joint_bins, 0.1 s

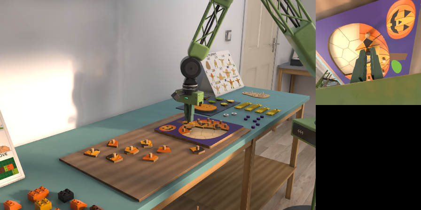R joints 17 33 124 1 23 -53, 666 -190 60, 0 1 -100, 56 -83 0, 11. Torso joints 557. Base. Camera 1133 983 497, -26 -93 -28, -96 27 0

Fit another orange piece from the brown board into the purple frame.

130 127 133 130 123 129 19 128 128 128 128
